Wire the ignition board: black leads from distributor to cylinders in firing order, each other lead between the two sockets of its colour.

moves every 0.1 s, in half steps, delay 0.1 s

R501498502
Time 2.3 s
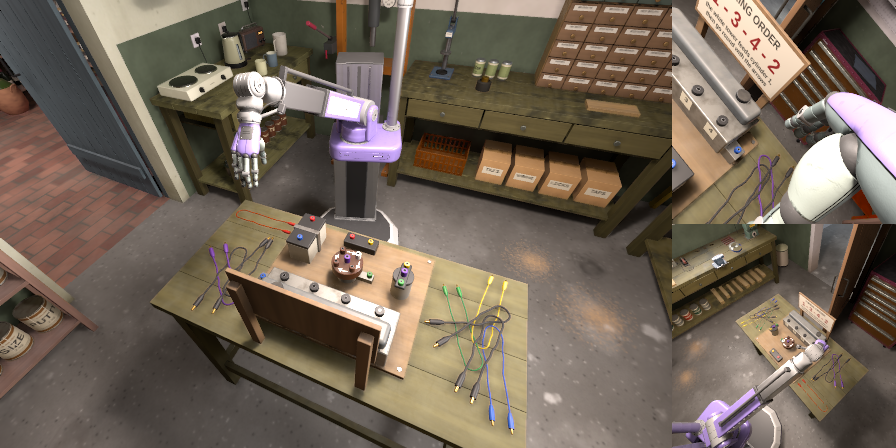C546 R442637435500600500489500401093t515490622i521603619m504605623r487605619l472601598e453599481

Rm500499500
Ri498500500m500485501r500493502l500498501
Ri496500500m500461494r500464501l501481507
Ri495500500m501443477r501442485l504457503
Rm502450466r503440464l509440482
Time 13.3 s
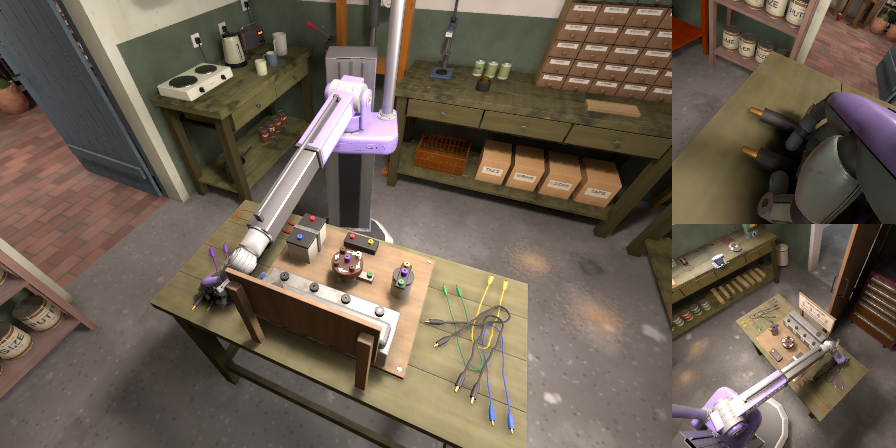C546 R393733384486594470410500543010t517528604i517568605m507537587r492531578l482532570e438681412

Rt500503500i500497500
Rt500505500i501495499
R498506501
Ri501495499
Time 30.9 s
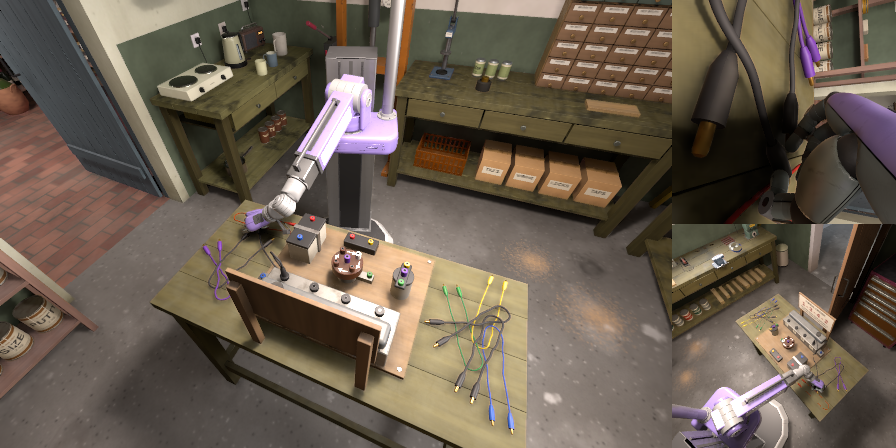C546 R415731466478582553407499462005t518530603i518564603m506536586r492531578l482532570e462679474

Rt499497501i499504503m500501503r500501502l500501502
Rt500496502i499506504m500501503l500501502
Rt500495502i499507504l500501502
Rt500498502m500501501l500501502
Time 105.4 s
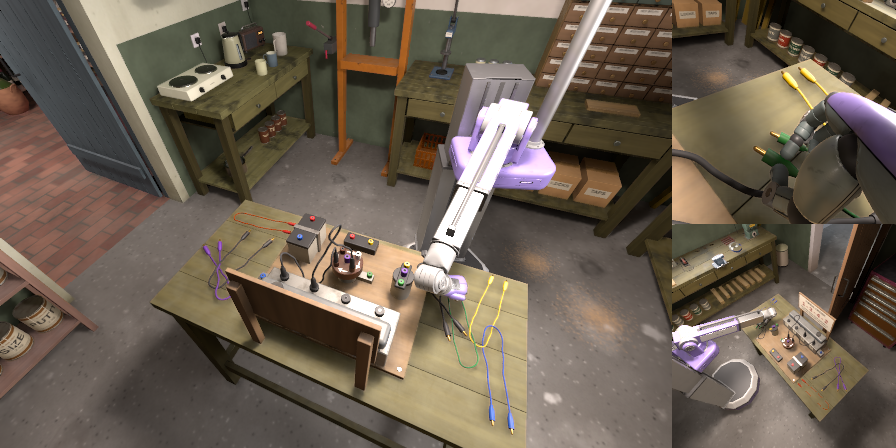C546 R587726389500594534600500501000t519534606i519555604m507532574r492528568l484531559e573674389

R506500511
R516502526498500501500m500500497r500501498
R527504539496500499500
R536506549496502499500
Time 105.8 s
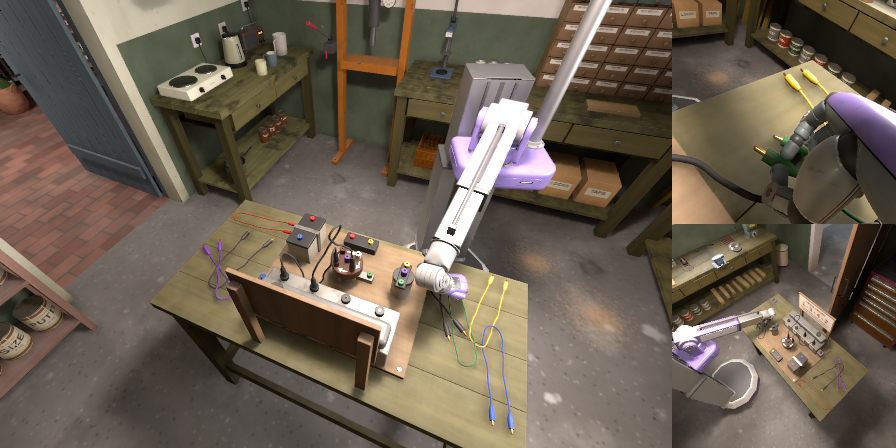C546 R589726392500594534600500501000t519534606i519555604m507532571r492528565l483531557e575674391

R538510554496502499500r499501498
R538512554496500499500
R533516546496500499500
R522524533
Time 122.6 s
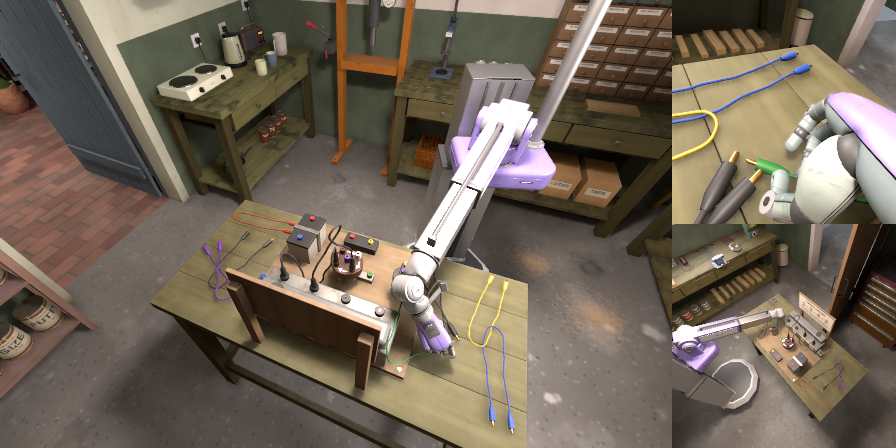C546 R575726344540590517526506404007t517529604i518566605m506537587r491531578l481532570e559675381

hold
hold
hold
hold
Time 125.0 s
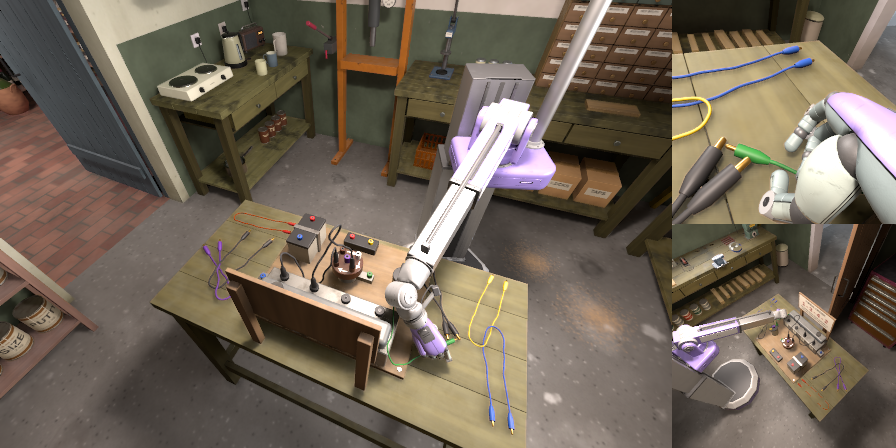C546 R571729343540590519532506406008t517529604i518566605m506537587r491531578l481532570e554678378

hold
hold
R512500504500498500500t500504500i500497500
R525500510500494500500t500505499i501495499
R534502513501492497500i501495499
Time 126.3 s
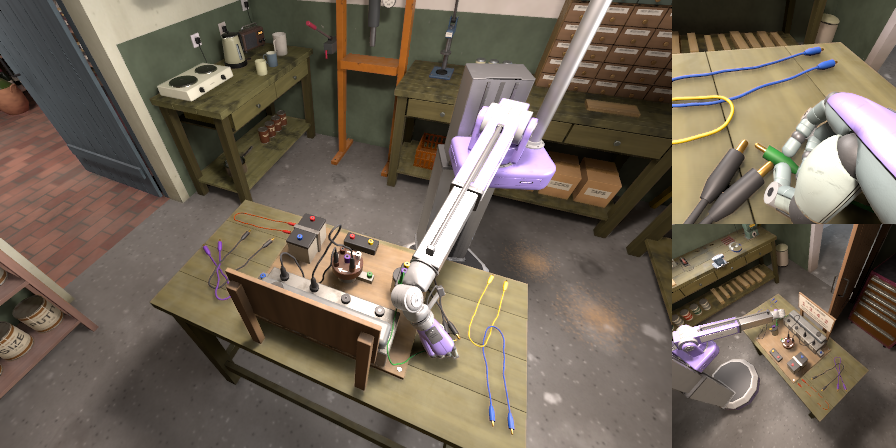C546 R577732345539589523539506408000t518536604i519558603m506536587r491531578l482532570e557681378

Rt499500500i499501501m500501501r500500501l500500501
Ri499502501
Rt500498501i500502501l500500501
Ri500502501
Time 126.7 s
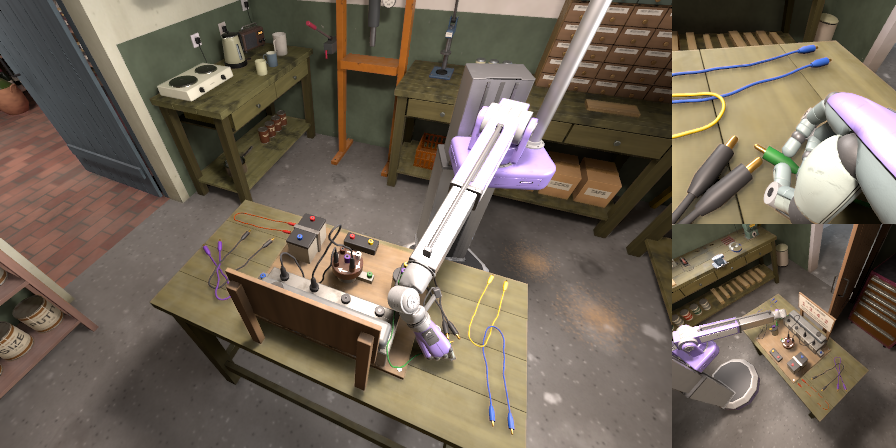C546 R575732344539589523539506408000t518536604i519559603m506537587r491531578l482532570e556681377

Rt500496501i499504501
Rt500495500i499507501
hold
Rr500500499
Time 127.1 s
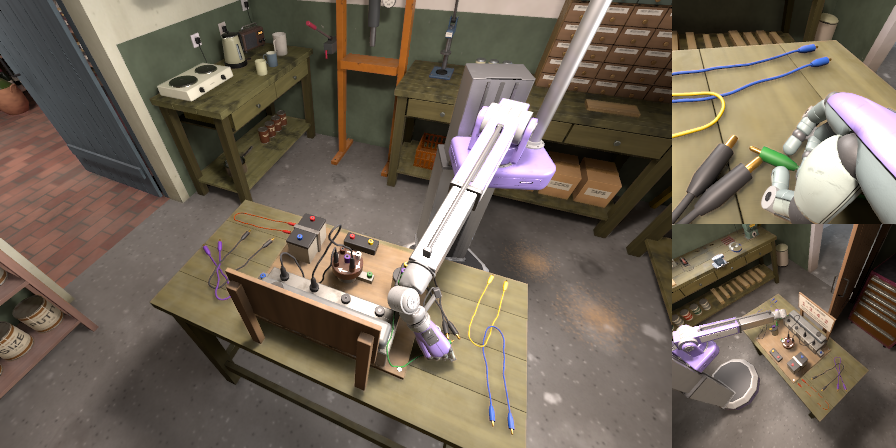C546 R575732344539589523539506408004t518532605i518563605m506537587r491531579l482532570e556681377

R498494501t500499499
R489484498
R481476494
R486480496
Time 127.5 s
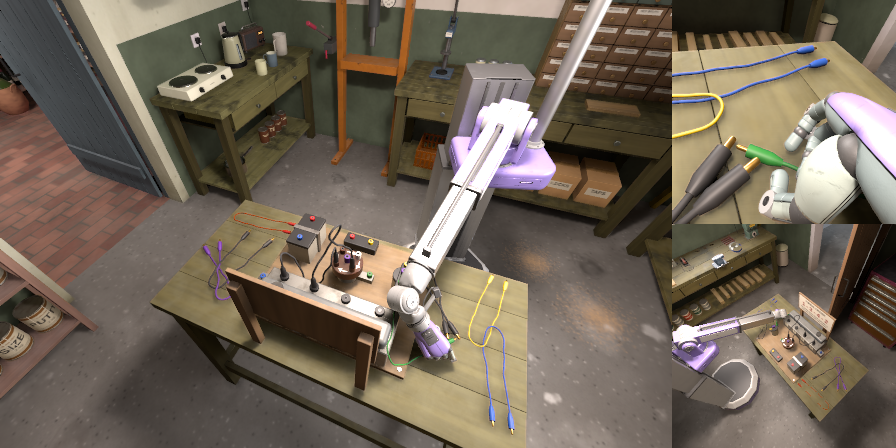C546 R574731344539589523539506408008t518529604i518567605m506537587r491531578l482532570e555680376

hold
hold
hold
R520502510498498501500
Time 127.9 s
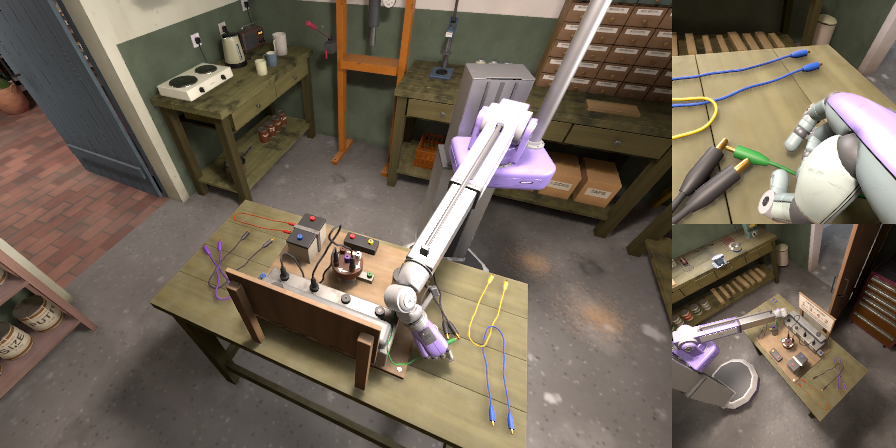C546 R572729343539589523539506408008t518529604i518567605m506537587r491531578l482532570e553678376

R538508518498494501500
R538520518499494503500
R526528514501496502500
R513520508500498500500
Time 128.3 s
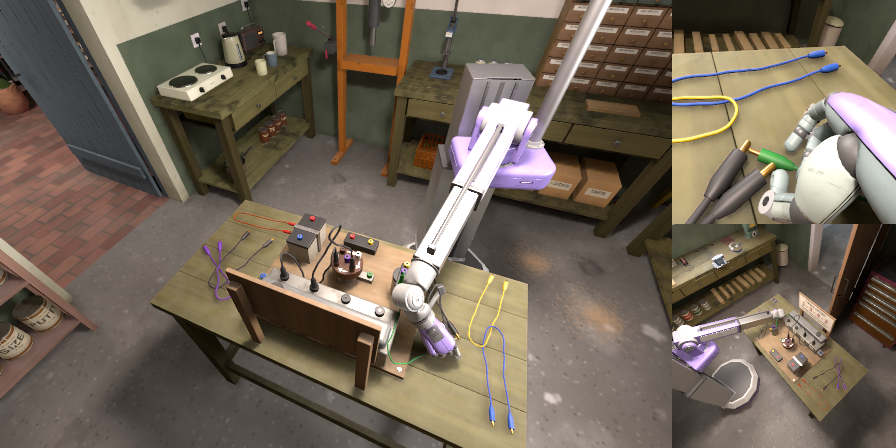C546 R578732346537590523542506409008t518529604i518567605m506537587r491531578l482532570e559680378

hold
Rt500503500i500498501
Rt500505500i500497501
hold
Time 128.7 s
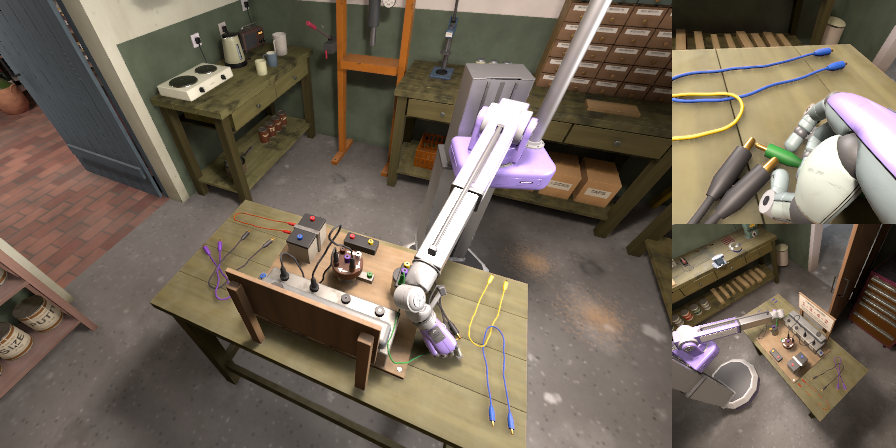C546 R579733346538590523542505410005t518531604i519564603m506537587r491531578l482532570e560682378

Rt500503500i500497501
Rt500502500i500497501
Rt500502500i500497501
R501502502t500501500i500501501
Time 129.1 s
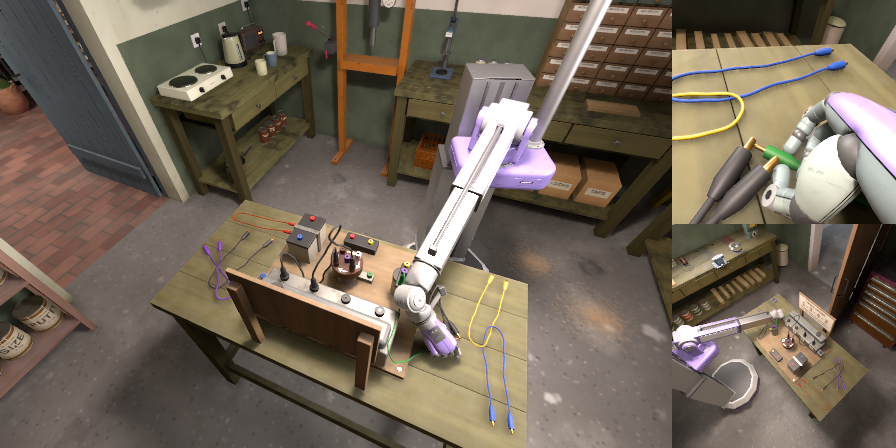C546 R580733346537590523542506410000t518534604i519560603m506537587r491531578l482532570e560682378

Rt500501499i500499500m500499499r500500499
Rt500503498i500497499m500498496r500499496l501500497
Rt500505497i500495498l502499496
R501494502m500498496r500499496
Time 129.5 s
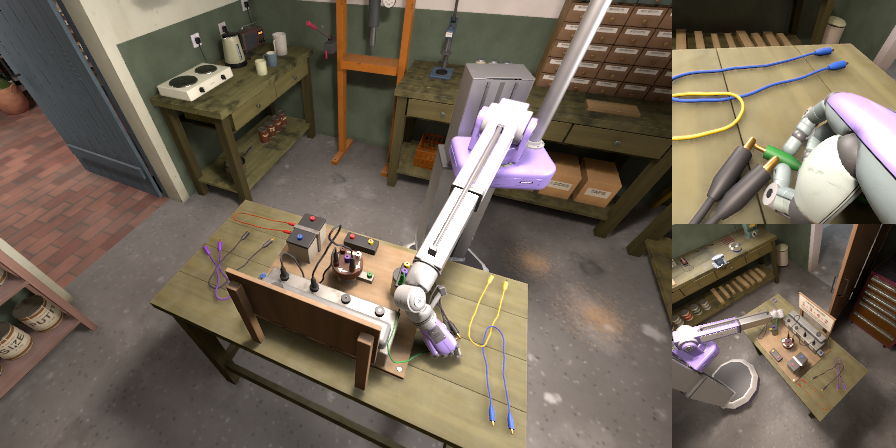C546 R580733346537590523542506410000t518535603i519560603m506536585r491531576l482532568e560682378

R499478503t500506498i501494498m500498496r500499496l502500496
R498464501t500504498i501495498m500498496r500499496l502500496
R498460501t500502499i500497499m500499496r500499496l501500496
R500470500m500499496r500499496l500500497
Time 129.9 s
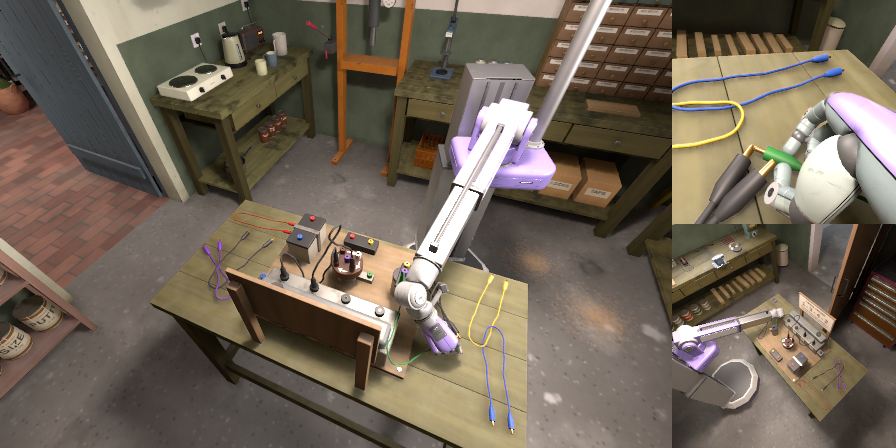C546 R579728346537590523542506410000t517536604i519559604m506533580r491530572l484531563e560678379

R501484502m500499496r500499496
Rm500500497r500500497l501500500
Rm500500499l501500501
hold
B498504500
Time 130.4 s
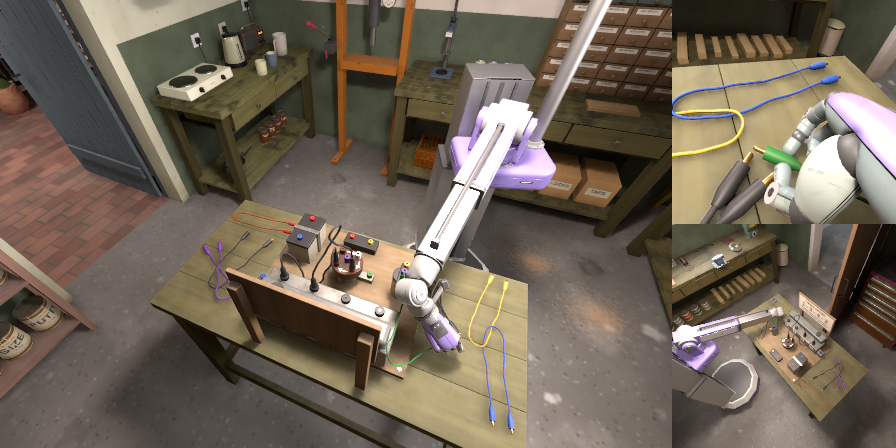C546 R579726346537590523542506410000t517536604i519560604m507533576r492529569l483531560e560675379

B494514500
B488528500
B484540500
B481547500
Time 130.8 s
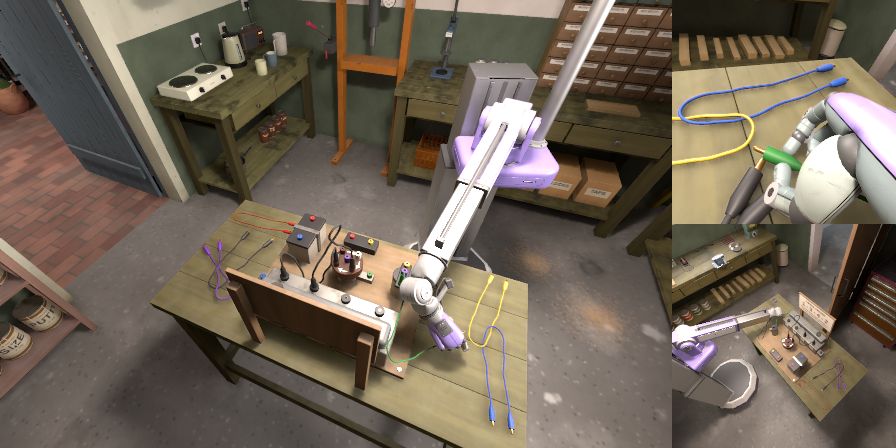C546 R585726348538590523542506410000t517536604i519560604m507533576r492529569l483531561e566675381

B481546500
B483539500
R496502499 B488529500
B494515500
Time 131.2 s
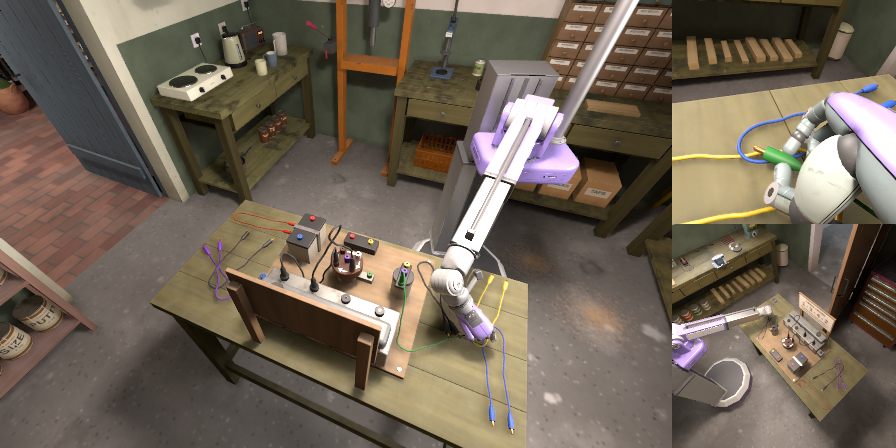C546 R606725354537590523542506410000t517536604i519560604m507533576r492529569l483531561e587675386

hold
hold
hold
hold
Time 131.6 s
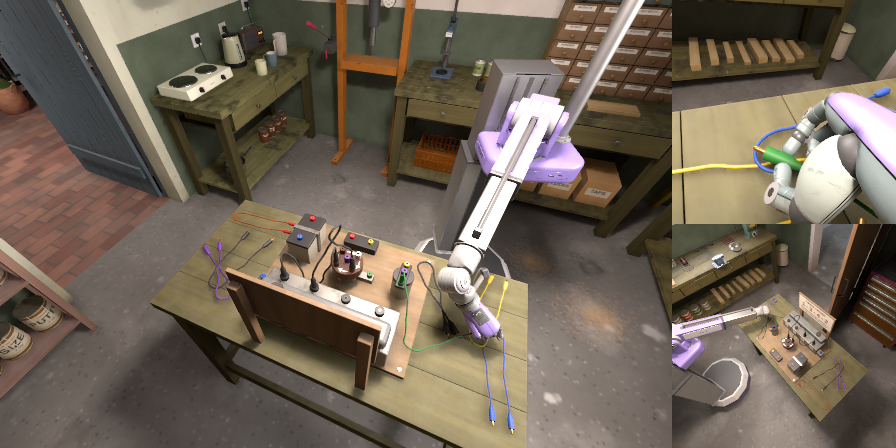C546 R609726355538590523542506410000t517536604i519560604m507533576r492529569l483531561e590675387

hold
hold
R495478504499500503500
R487454507496500506500t501501499m500501501l500500502
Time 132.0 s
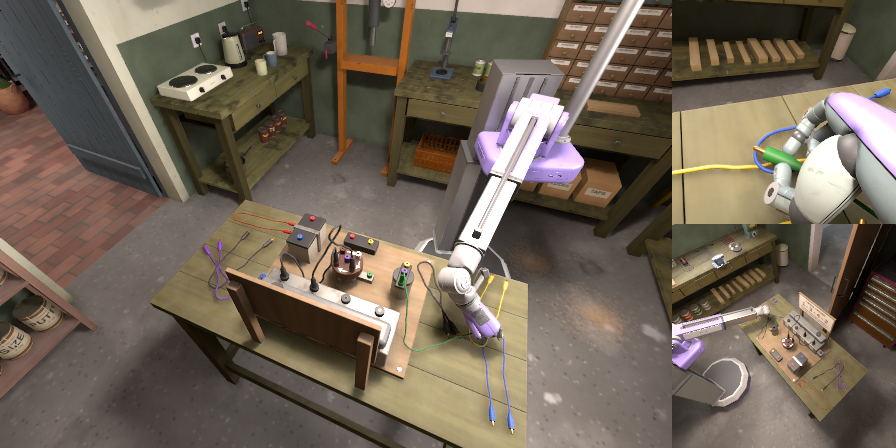C546 R610726355537590523542506410000t517536604i519560604m507533576r492529569l483531561e590675387

R469436513489498517500
R451426517483498525500
R442420521481498530500
R440422521483496531500i501496498
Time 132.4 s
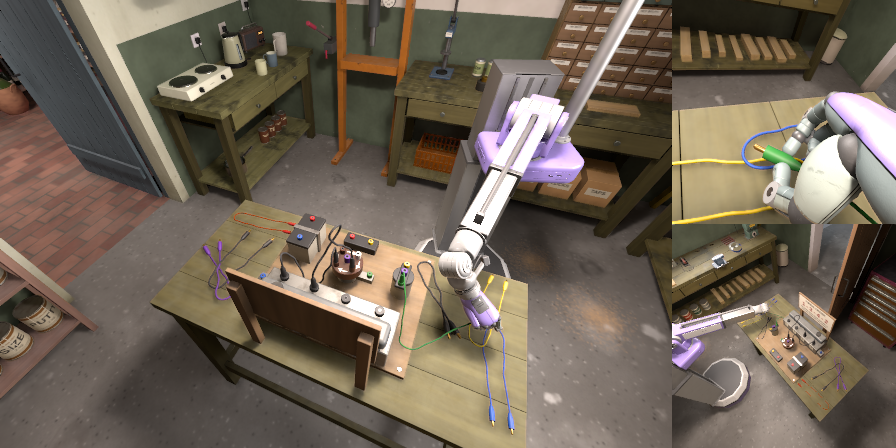C546 R603714357527595516542504410000t518536604i519560604m507533577r492529569l483531561e589662392

R438422522484496533500t500502499m500500499r500500498l501500500
R435424521484498533500t500503498i501495497m500499497r500500497l501500499
R433426519484498533500t500504498i501494497m500499496r500500496l501500498
R432428518484498533500t500505498m500499496r500500496l501500498
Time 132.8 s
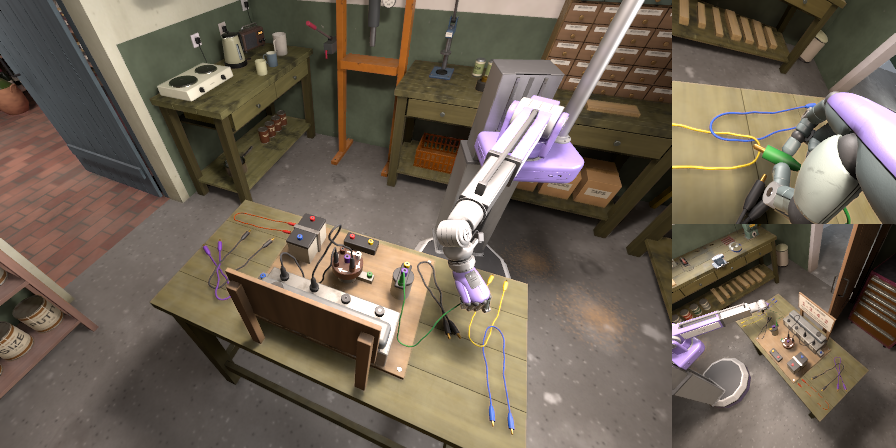C546 R588697361503600504544503410000t518536604i519559604m507533575r492529569l483531560e587645401

R427432515486500532500t500505497i501494496m500500497r500500496l500500498
R421434511488502532500m500500498r500500496
R418442508488504532500m500500498
R417450510485504531500
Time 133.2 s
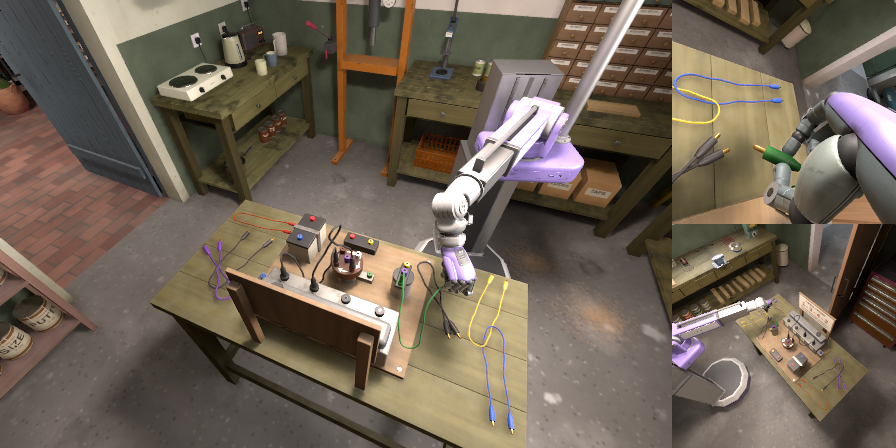C546 R571682363479598494543504410000t518536604i519558603m507533571r492529565l483531557e583633408

R414462520485502531500
R414476532484500533500
R422494549482498532500
R431512563482498532500
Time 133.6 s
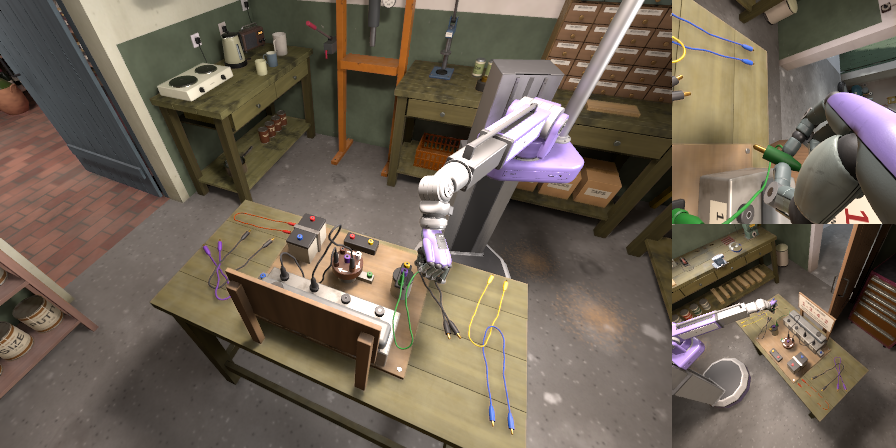C546 R551673367457589484541503409000t518536604i519559603m507533570r492529564l483531557e577628416

R437528573482498534500t500504498i501495498l501500500
R444538577482498534500t500503498i501496498
R450544575484498533500
R456548568486500532500t500502498i500497498m500500502r499500500l501500502
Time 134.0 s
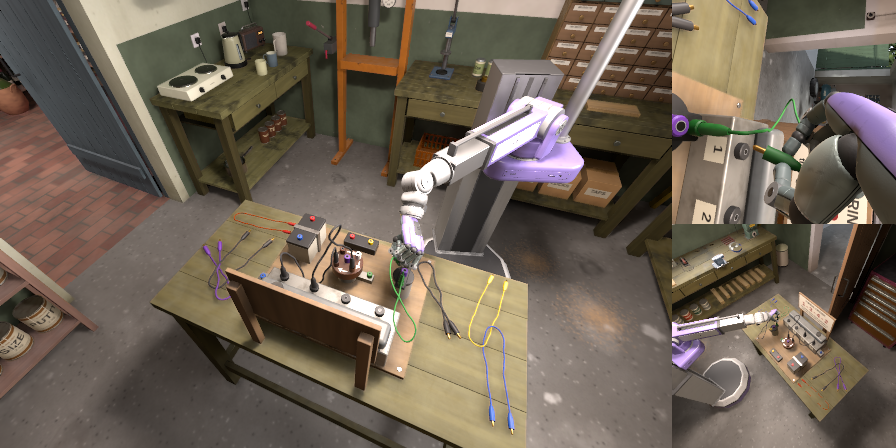C546 R536678381438573471542501409000t517536604i519559603m507533570r492529564l483531557e574639434

R464552559486504532500t500501499i500497499m500500503l501500503
R470556553488506532500m500500504r499501501l501500504
R475556543493508528500t501502498i501496498r500501501
R478558533496508525500t501503498
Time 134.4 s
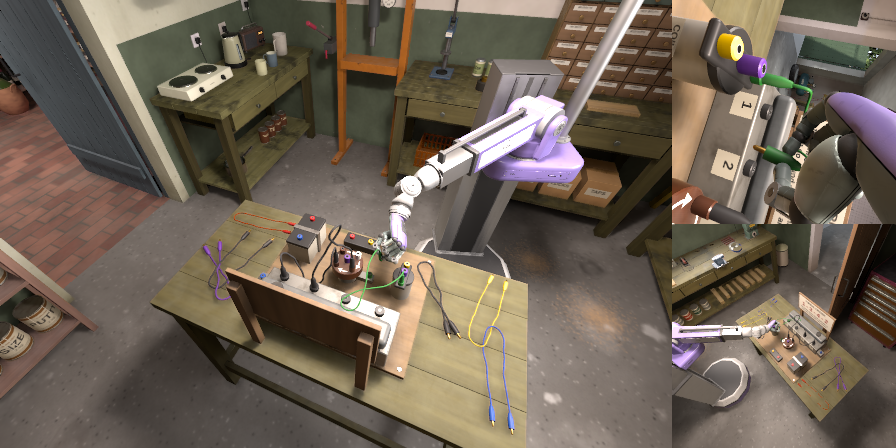C546 R527689395422553466540501408000t517536604i519559604m507532573r492529566l483531558e574656449

R481556519497506516500i501495497m500500499r500500497l501500500
R485548505t500504498i501494497m500500497l500500499
R491528499t500505497
Rt500503498i500496498m500500498l501500499
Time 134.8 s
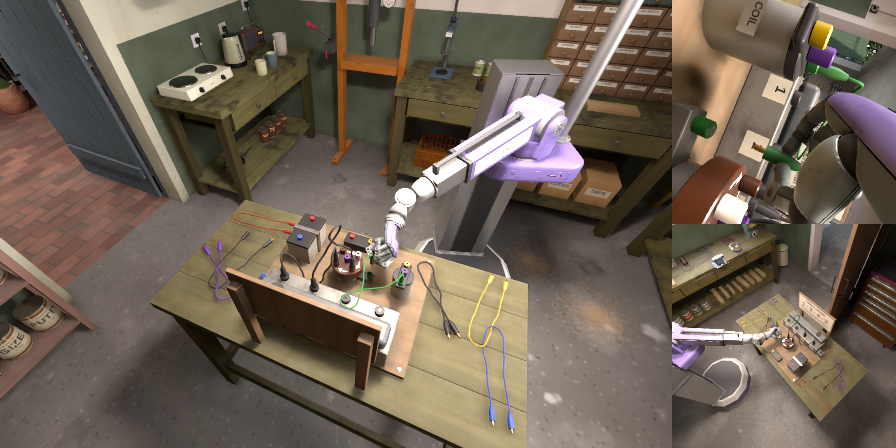C546 R522701399415542468536503407000t518536604i519559603m507532573r492529566l483530558e575669452

Rt500501499i500498499m500500501l501500501
Rm500500503r500500501l501501503
Rm500501504r499500502
Rl501500503
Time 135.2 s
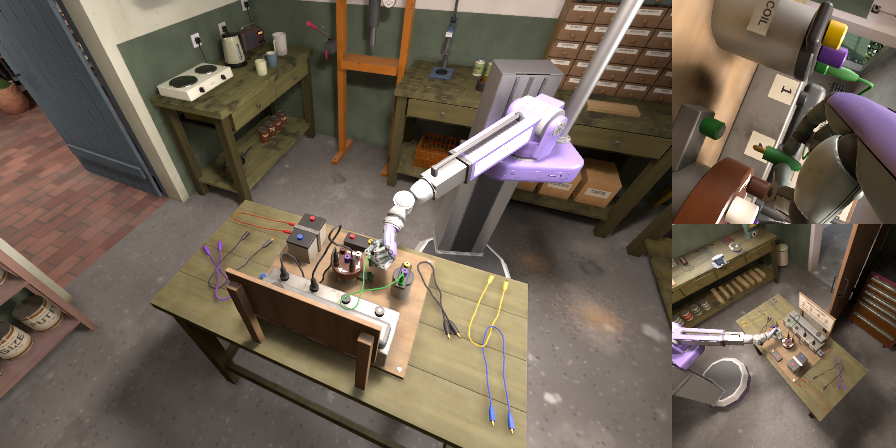C546 R522702399415542469536503407000t518536604i519559604m507532572r492529565l483531558e574670452

R502498499
hold
hold
hold
R500512500498500505500
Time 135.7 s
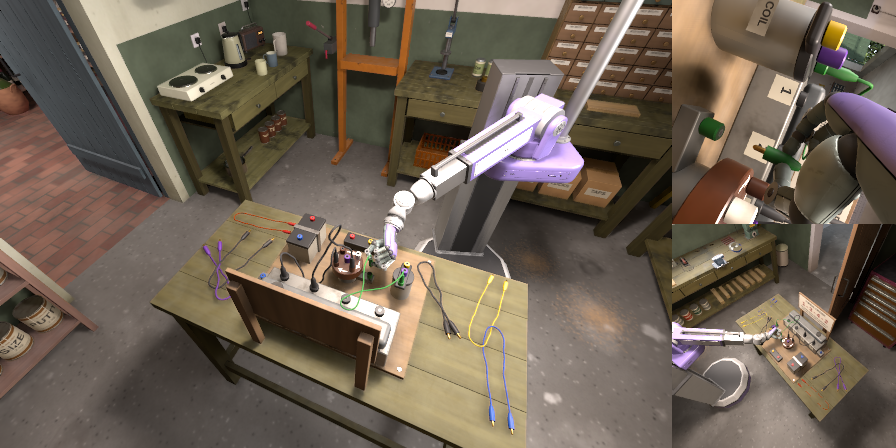C546 R522702399415542469536503407000t518536604i519559604m507533575r492529568l483530560e574670452

R500528500494500508500
R500536500496500506500
R500532500497500503500
R502524499
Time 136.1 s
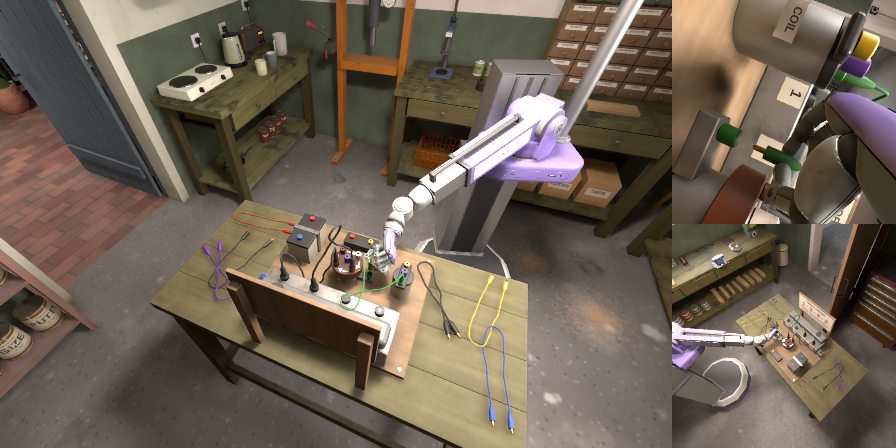C546 R522708399413538467536502407000t518536604i519559604m507533575r492529568l483530560e575676452

R503514501499500503500
R503510501
R500508500m500500502r500501500l501501502
R500504500
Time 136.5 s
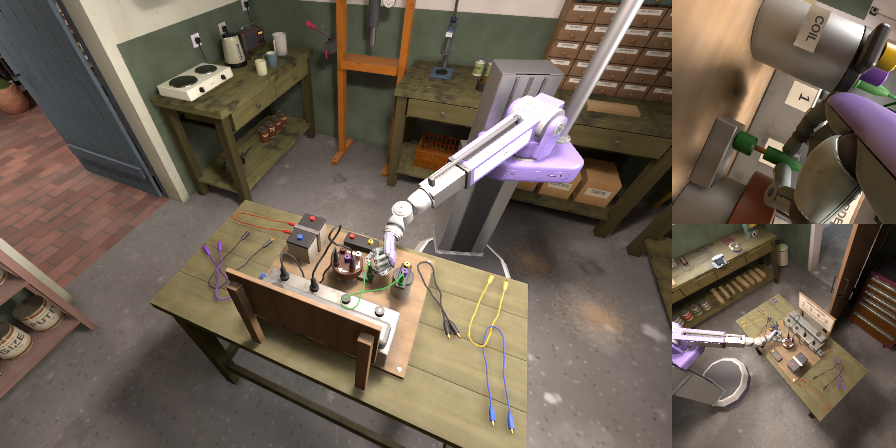C546 R522711399413536467536502407000t517536604i519559604m507533575r492529568l483530560e575680452

Rt501502499m500500501
Ri501496498m500500499r500499498l501500500
Rt501503498m500500497r500499496l501500499
Rt501505497i501493496l501500498
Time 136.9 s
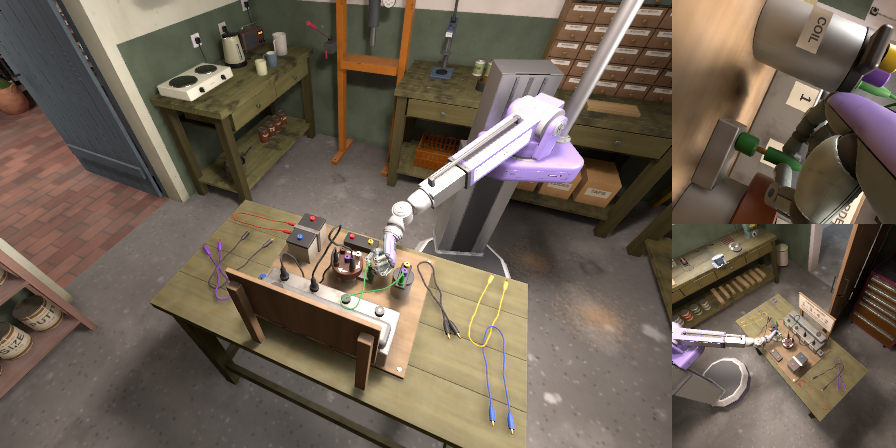C546 R522711399413536467536502407000t517536604i519559603m507533576r492530568l483531561e575681452

R500502500t502510494i502489493l501500499
R498506501t503515491i503485490m500500499r500500497
R498510501m500499498l501500499
R498514501t503516491m500499497r500500497
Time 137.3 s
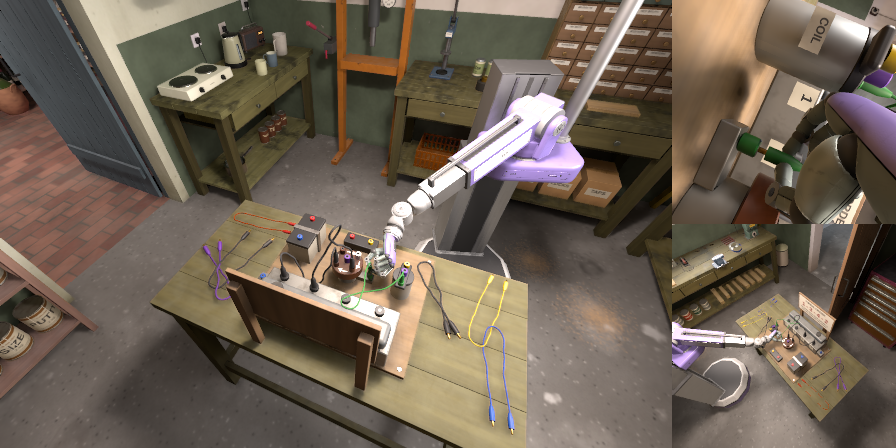C546 R522712399413536467536502407000t517536604i519558602m507533573r492529566l483531559e575681452

R498514501
R498516501m500500498l500500499
R496520501
R494520502
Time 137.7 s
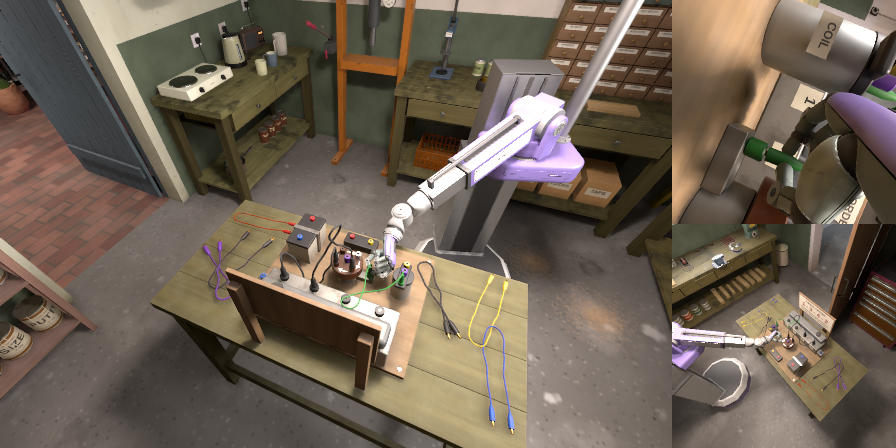C546 R522714399413537467536501407000t516537604i520557602m507532570r492529564l483531557e575683452

R496516501
hold
hold
R497504499
R498494501t504512493i502489494
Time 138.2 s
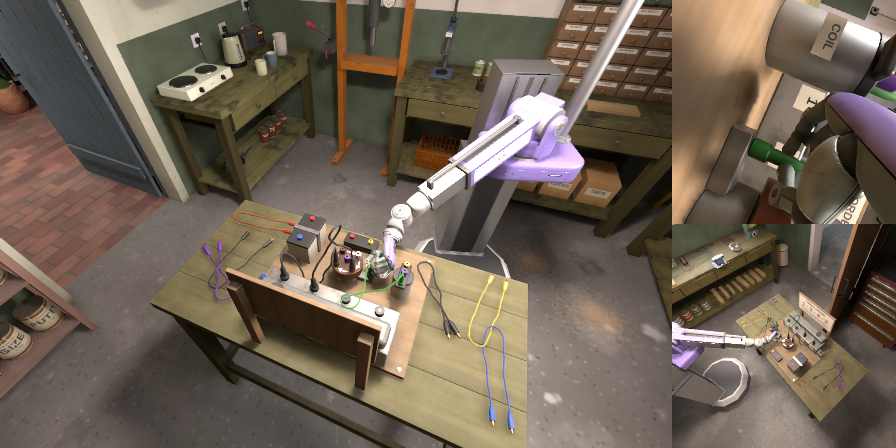C546 R522714399413537467536501407000t515537604i520557602m507532570r492529564l482531557e574684452

R498494501t501504497i501496498
Rt499500499i501500500
Ri501500500
R500498500500500500500t499499499i500500499
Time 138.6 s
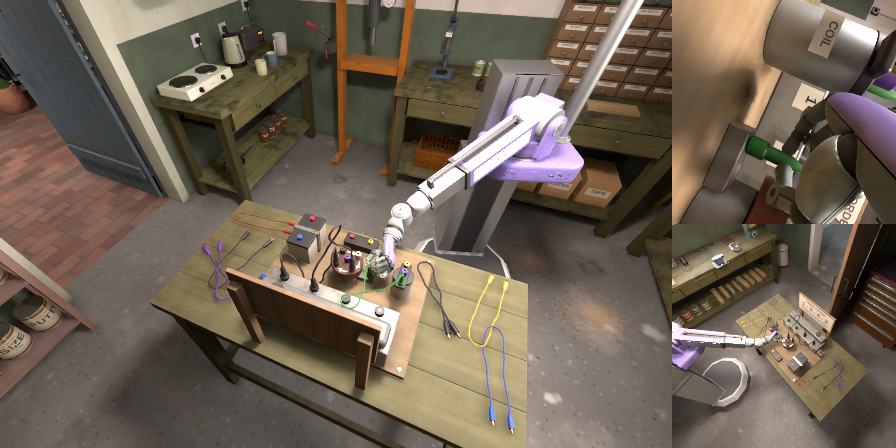C546 R522714399413537467536502407000t516536605i520559603m507532570r492529564l482531557e575683452

Rt499499499i500500499
Rt499497500i500502500
Rt499493500i499507502m500501505r500500503l500500503
Rt501493500i498508503m500502509r500499506l500500505
Rt502496500i498505502m500502509r499501509l500501510
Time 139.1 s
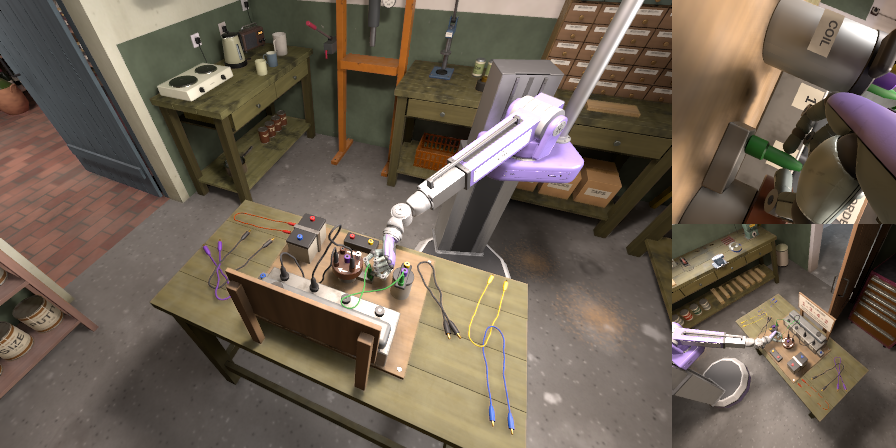C546 R522714399413537467536501407003t515530604i519564604m507533573r492529566l482531558e575683452

R503498503m499503508r499501507l500501506
R510490516t501497500i499503501m499502507r499501505
R517480530t500494501i499507500m499501506r500501503l500501502
R525468536492506496500t500493501i499507500m500501504r500501503l500501502
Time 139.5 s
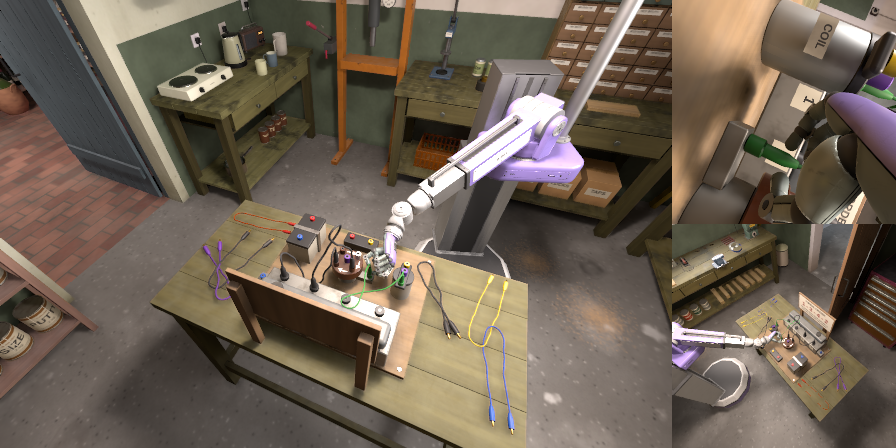C546 R523712401413537467536502407011t517526604i518569605m506536584r491530574l482531565e575682454

R528460532485514495500r500501503l500501505
R529458517482520491500t500498500
R530458500480524490500
R533454484479524488500
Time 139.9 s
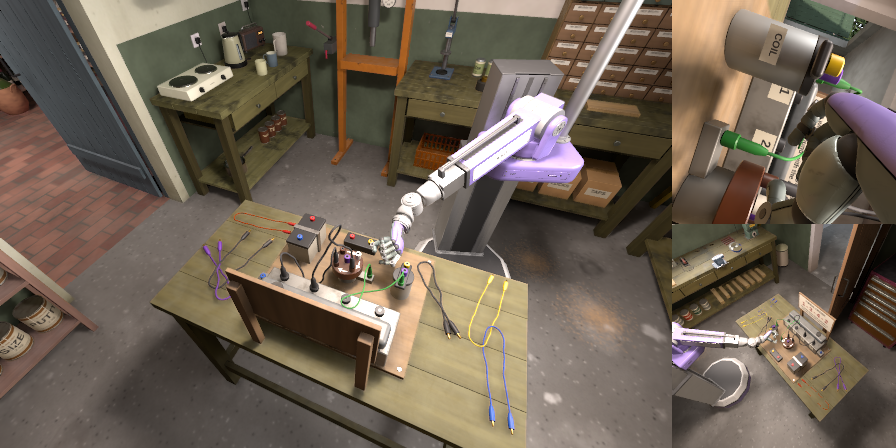C546 R529704407412538473525490404020t517521605i517575605m506536586r492531578l482532570e584677459

R539448472479522488500
R544442461478522486500
R544438457479522484500
R540434458481522483500
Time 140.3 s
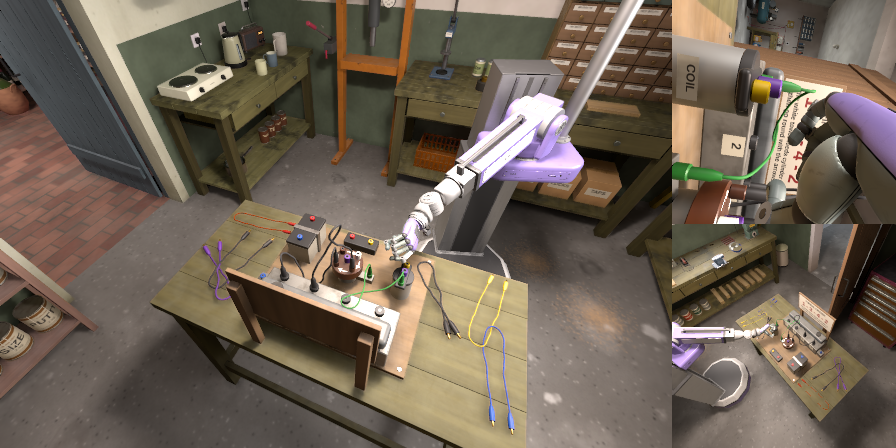C546 R537693400412544482506472404020t517521605i517575605m506536586r492531578l482532570e596670452

R538426457481520483500
R537424455483518481500
R533422456482518479500
R529424456485516476500
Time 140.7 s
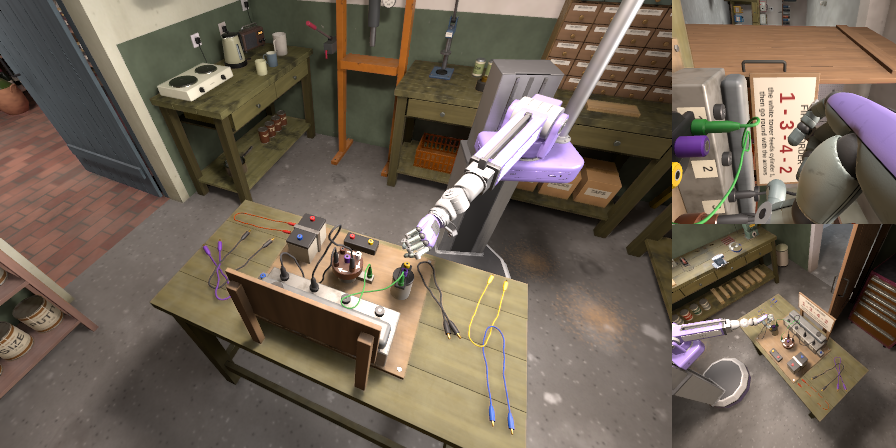C546 R546678391417554489487461409020t517521605i517575605m506536586r492531578l482532570e606657442

R528432458487512475500
R522450467491508480500
R517462475493504486500
R509480488495502491500
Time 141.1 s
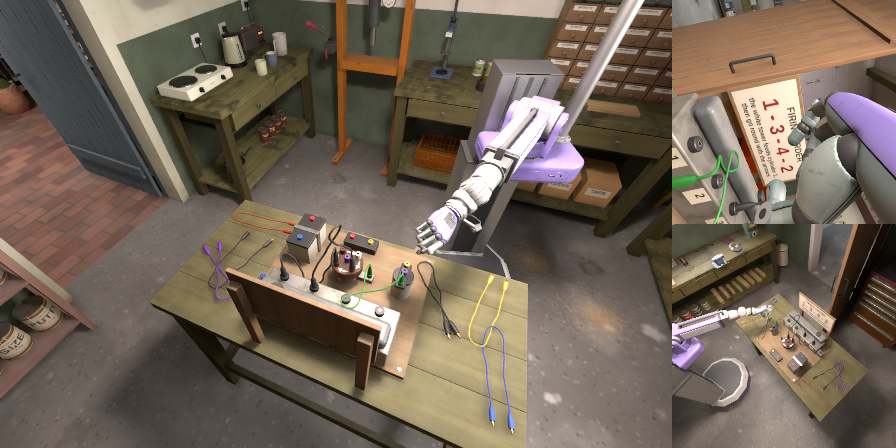C546 R552666382427567490472457414020t517521605i517575605m506536586r492531578l482532570e610643433

R503494497
hold
hold
hold
hold
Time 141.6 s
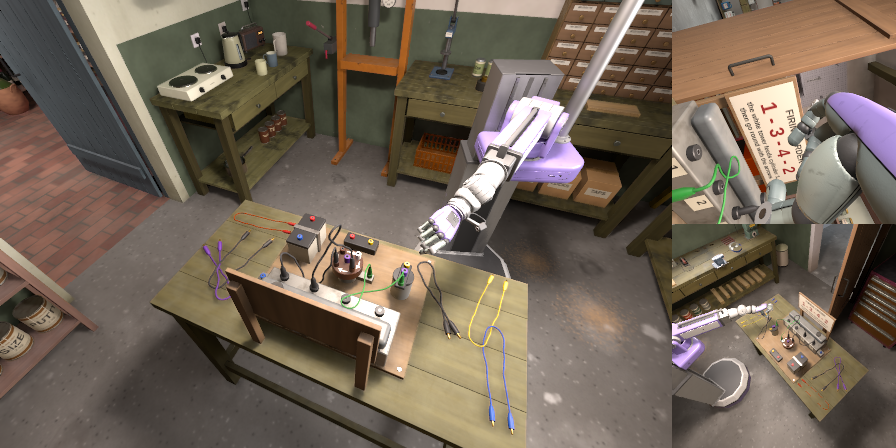C546 R552665381428569490470456415020t517521605i517575605m506536586r492531578l482532570e611640431

R499500503
R497500503
hold
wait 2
B504499500
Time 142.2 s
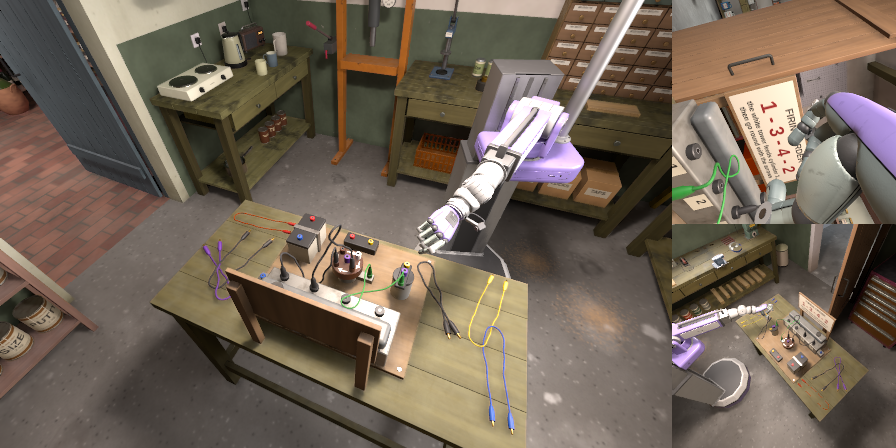C546 R552665382428569489470456415020t517521605i517575605m506536586r492531578l482532570e610640431

B515496500
B528492500
B535490500
B530491500
